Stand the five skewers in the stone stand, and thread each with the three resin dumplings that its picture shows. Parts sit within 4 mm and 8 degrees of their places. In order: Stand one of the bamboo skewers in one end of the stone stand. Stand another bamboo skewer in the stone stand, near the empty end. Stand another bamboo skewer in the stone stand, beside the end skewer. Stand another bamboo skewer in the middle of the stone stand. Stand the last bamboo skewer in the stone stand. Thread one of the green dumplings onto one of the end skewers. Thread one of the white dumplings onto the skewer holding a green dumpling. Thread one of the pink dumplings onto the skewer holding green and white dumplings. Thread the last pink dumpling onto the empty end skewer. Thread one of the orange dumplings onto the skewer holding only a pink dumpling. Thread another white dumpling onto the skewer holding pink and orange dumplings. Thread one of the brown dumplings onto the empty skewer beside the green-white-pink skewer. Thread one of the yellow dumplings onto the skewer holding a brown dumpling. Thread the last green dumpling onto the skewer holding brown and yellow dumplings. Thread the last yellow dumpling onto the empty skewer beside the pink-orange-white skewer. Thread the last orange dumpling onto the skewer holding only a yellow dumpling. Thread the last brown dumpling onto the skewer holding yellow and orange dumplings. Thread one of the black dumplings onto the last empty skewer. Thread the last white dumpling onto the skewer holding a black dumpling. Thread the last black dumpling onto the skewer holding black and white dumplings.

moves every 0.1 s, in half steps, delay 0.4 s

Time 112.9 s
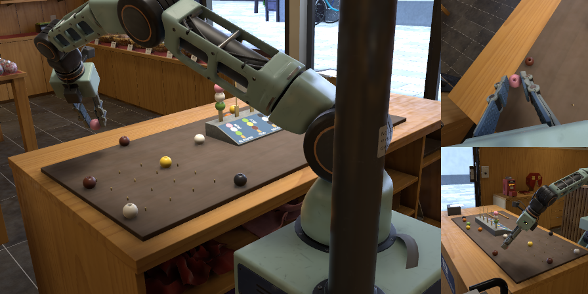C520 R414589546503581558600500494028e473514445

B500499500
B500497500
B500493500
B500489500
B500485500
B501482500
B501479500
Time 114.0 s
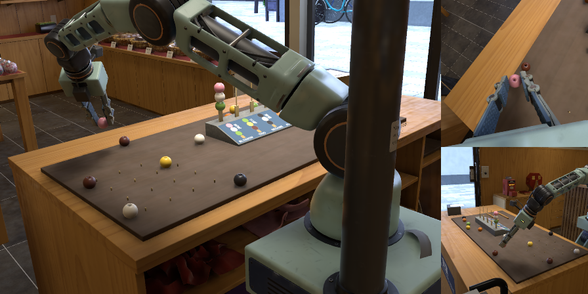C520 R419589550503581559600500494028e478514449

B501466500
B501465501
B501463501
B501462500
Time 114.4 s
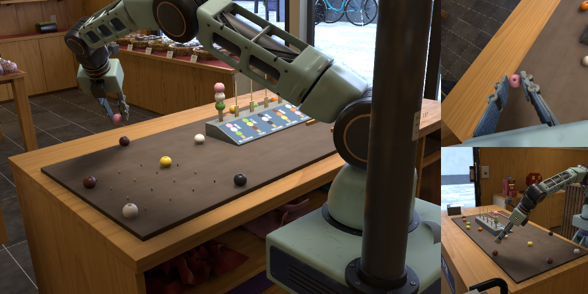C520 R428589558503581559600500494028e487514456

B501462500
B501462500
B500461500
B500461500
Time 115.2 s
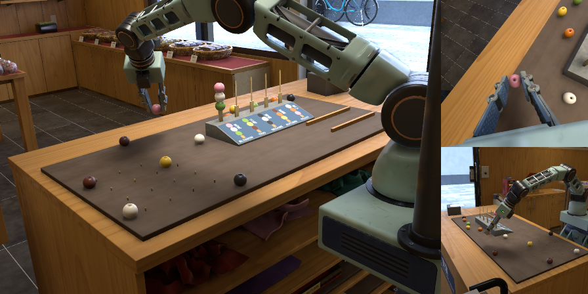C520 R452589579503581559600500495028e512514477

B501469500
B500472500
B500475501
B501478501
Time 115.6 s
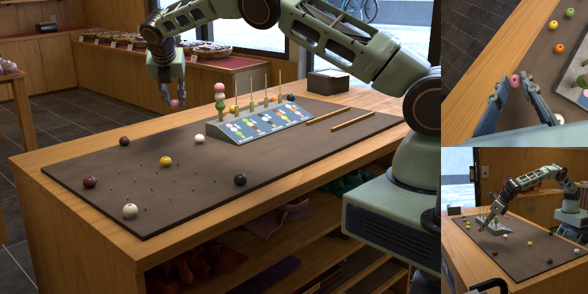C520 R464589589503581559600500495028e524514487

B501481500
B500485500
B500488500
B500491500
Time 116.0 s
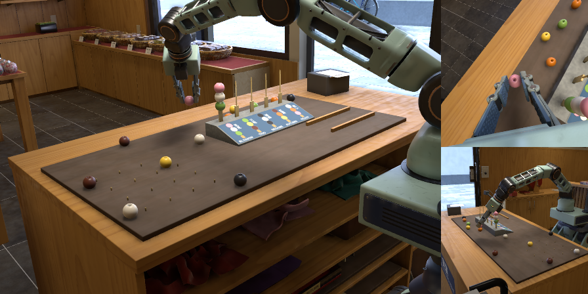C520 R474589597503581559600500495028e534514495

B500495500
hold
hold
hold
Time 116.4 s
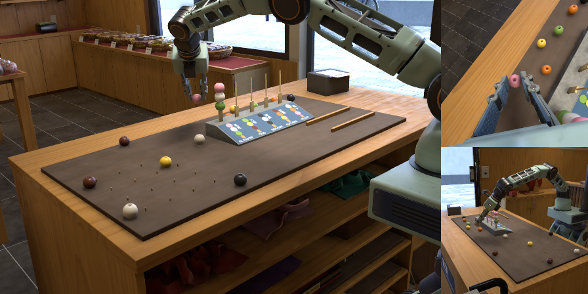C520 R479589601503581559600500495028e539514500

hold
R516494504500504500500
R533484509500510500500
R553468518500516500500
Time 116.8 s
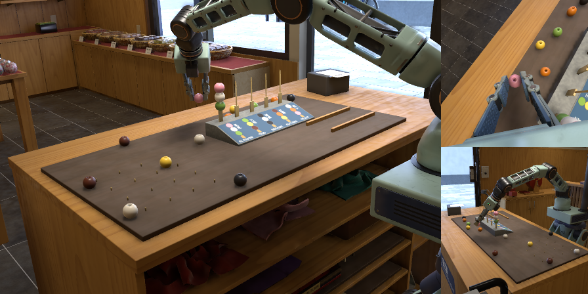C520 R480589602503581559600500495028e540514501

R564454523500520500500
R574446527500524500500
R581444529500528500500
R587450531499530499500
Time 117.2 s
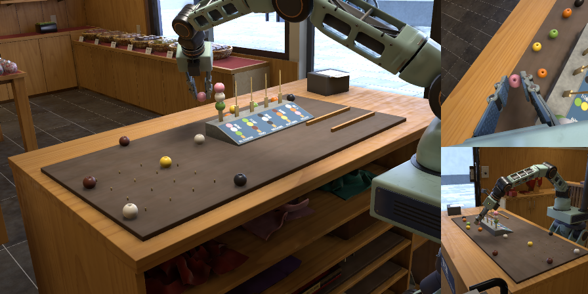C520 R483587603505581559600500491028e541513500

R590458534499532499500
R594470533500536500500
R598480531501538499500
R601482526501538499500
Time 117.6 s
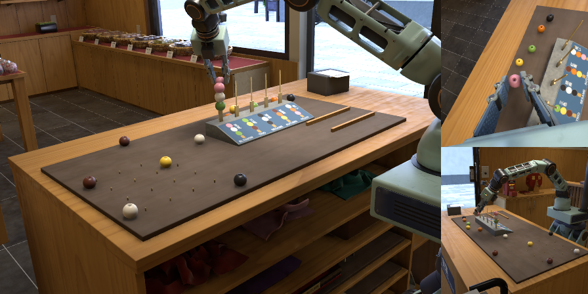C520 R499576609515581557597500474028e545508502

R598480520500538500500
R588478513500534500500
R581484512499530499500
R554494508499520499500
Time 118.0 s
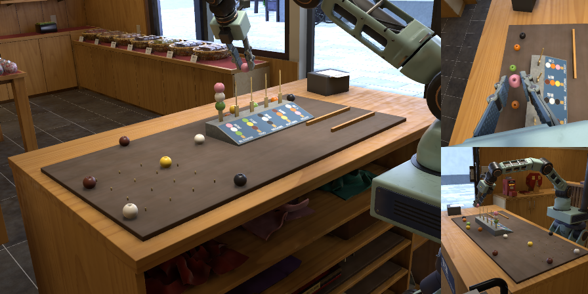C520 R519569616529581551587500450028e549507508

R534504505501514499500
R514504503501508499500
hold
hold
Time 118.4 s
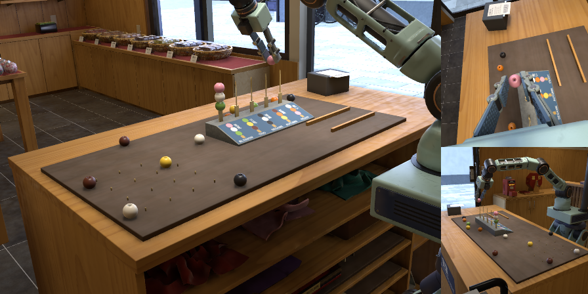C520 R539565619541581542571500430028e553508513

hold
R501506499
R500514497
R499518499
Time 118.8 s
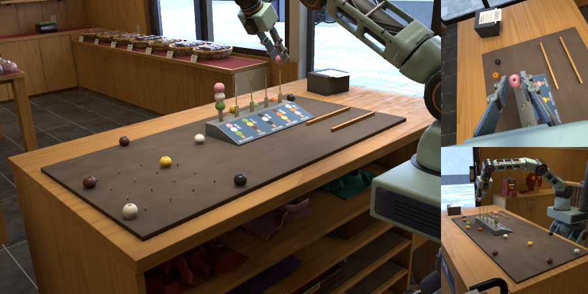C520 R543565620544581539566500425028e554509515

R500518500
R500520500
R500522500
R499528501
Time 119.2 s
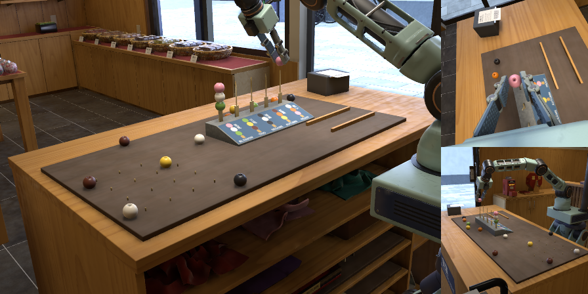C520 R543567620544581539566500425028e554509514

R500536500
R499540499
R499544499
R500544500
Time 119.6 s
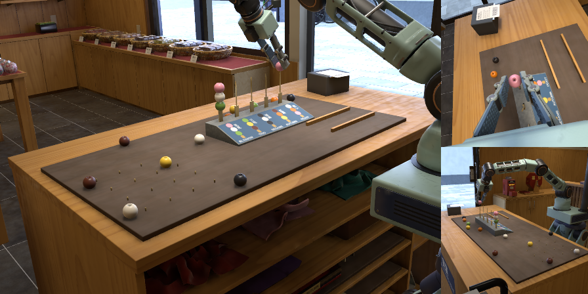C520 R543571620544581539566500425028e553509514

R501540501
R500530500
R500522500
R500512500
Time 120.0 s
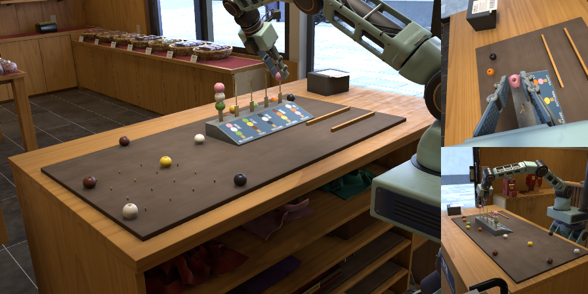C520 R543580620544581539566500425028e551511514

R500508500
R500506500
hold
hold
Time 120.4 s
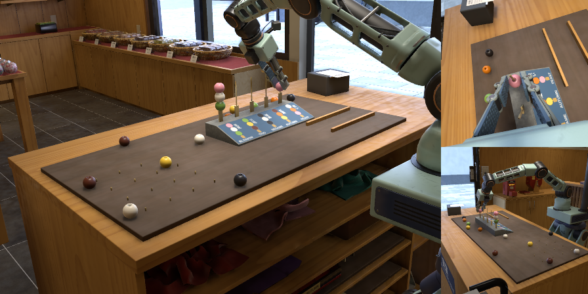C520 R543587620544581539566500425028e550513514

hold
R500500500500500500513
hold
hold
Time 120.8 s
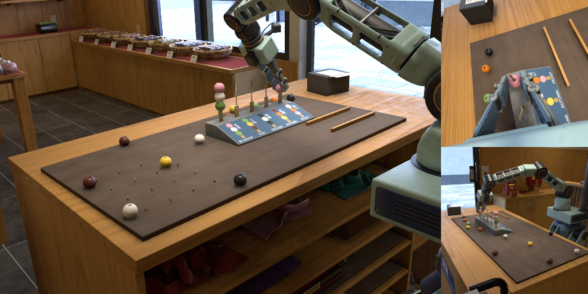C520 R543588620544581539566500425028e550514514

hold
hold
hold
R500488500
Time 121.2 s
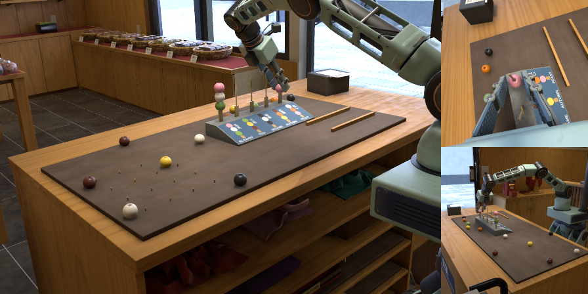C520 R543588620544581539566500425040e550513514

R500468500
R500444500
R500422500
R500416500499496501500
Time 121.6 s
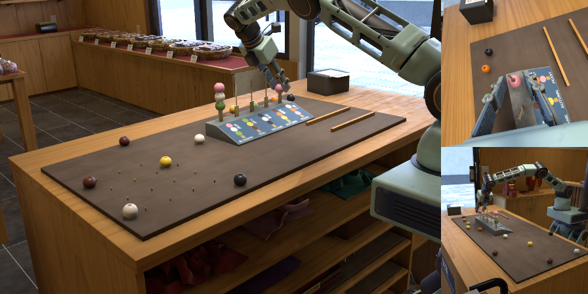C520 R543588620544581539566500425041e550513514

R497426500496488501500
R487444496492474500500
R474460495486460500500
R465478493483450500500
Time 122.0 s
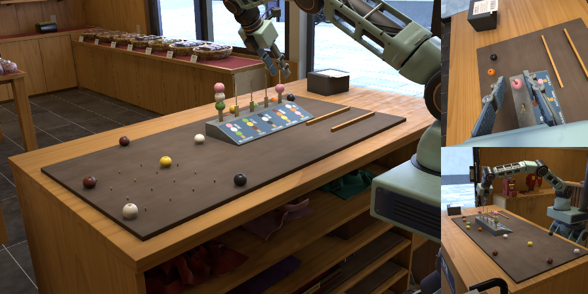C520 R543575620544581539567500425041e552510514

R459494496480446500500
R450508494480446500500
R442516494482446502500
R432528490482446502500
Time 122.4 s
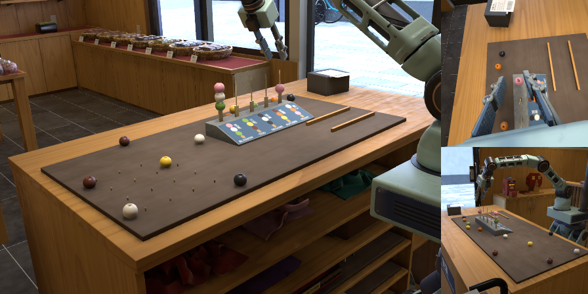C520 R539563619534584541582495443041e557503512

R423540487482444502500
R421556484479444502500
R428566480480446500500
R440574478482446502500
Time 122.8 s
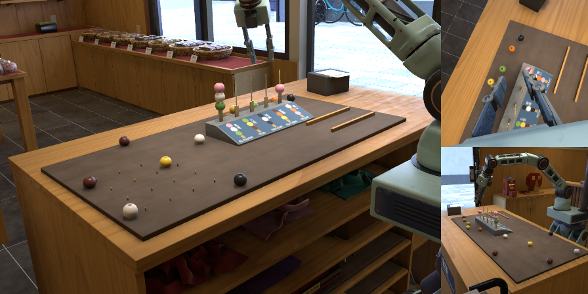C520 R528565617517590539598490481041e561501513

R447578474480444503500
R460576475480448503500
R469572478483452503500
R477560483487460502500
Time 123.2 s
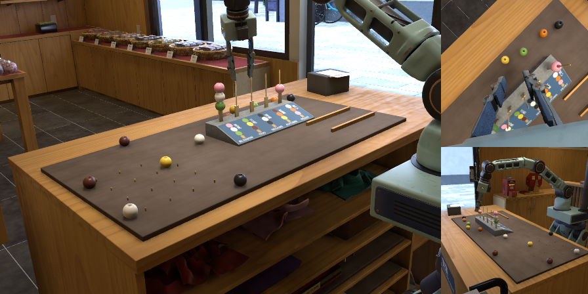C520 R512578613502596529597490524041e560507519

R487542490492474500500
R494524494496486501500
hold
R500500500
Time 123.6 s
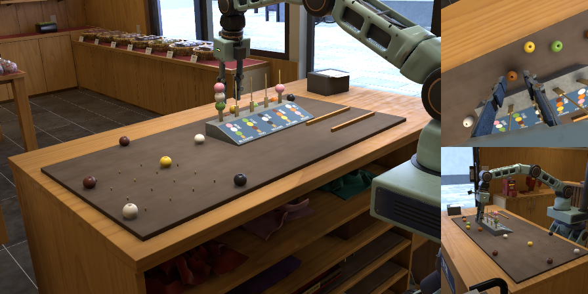C520 R504594608492599514581498559041e560516526

hold
hold
R500508500
R500518500
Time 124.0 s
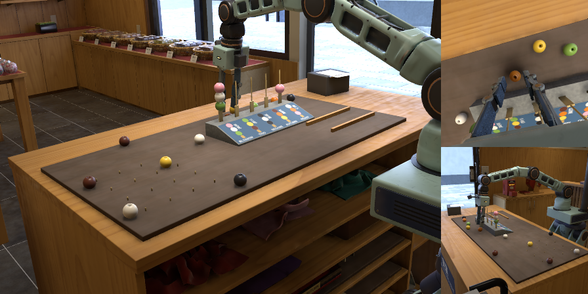C520 R503598607491599511575500566041e560519528

R500528500
R500530500
R500528500
R501522499
R500512500
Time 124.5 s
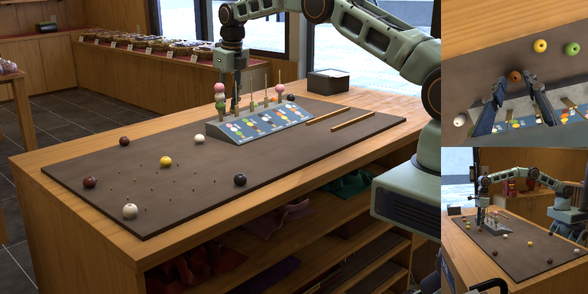C520 R503601607491599511575500566041e560520529

R500504500
R500502500
hold
hold
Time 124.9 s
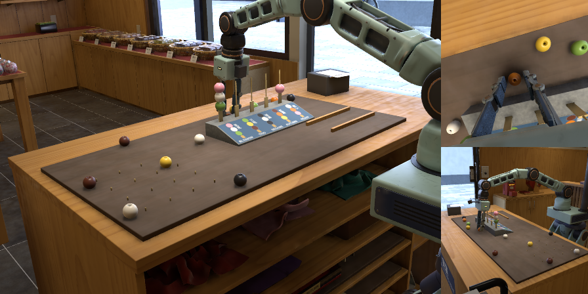C520 R503607607491599511575500566041e560521529

R500500500499500499482
hold
hold
hold
hold
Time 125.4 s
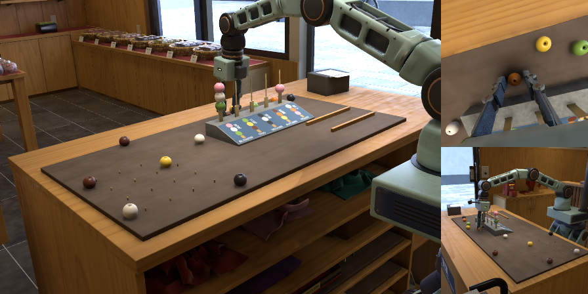C520 R503607607491599511575500566041e560521529

hold
R501490501500500500493
R504470501500502500504
R521446507500504500500
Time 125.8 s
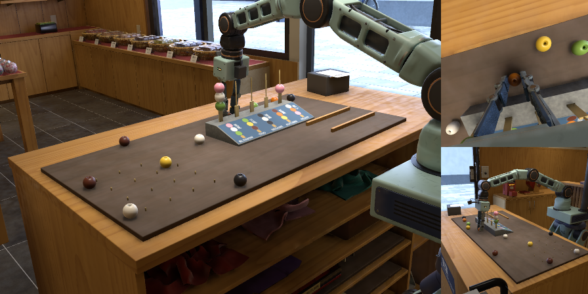C520 R503607607491599510575500566028e560522529

R544428515500508500500
R558420523499510501500
R565414525499512501500
R564410523500512500500
R560406522500512500500
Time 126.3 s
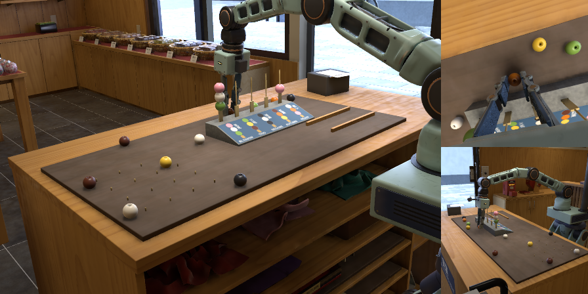C520 R506599608491599511576499565028e563517529

R563408522499512499500
R568414525499514499500
R572438526499514499500
R578466526500514500500
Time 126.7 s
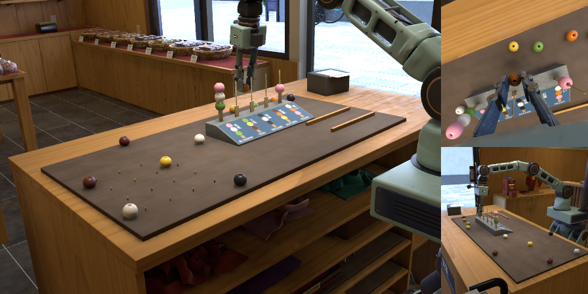C520 R518582613491599511581501558028e569511529

R568494525501512499500
R545514516
R523520508
R509512503500502500500
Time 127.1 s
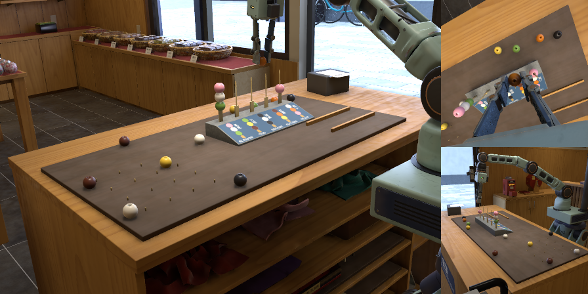C520 R532564618493599512587501550028e575511532

R501502501500502500500
hold
hold
R504508496
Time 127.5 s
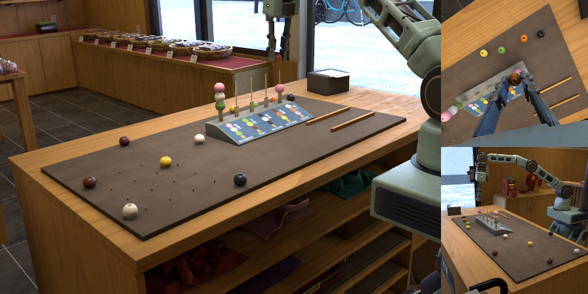C520 R543565622494599512589500545028e580508532

R507514493
R506516494
R503518497
R501522499
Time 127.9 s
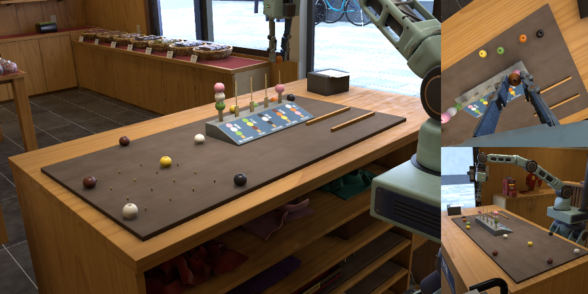C520 R543565622494599512590500545028e580508532

R500522500
R501526499
R503532497
R501534499
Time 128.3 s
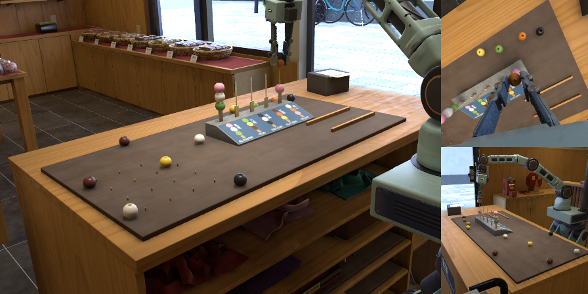C520 R545569621494599512589500545028e581505530

R500532500
R499528499
R500518500
R500512500
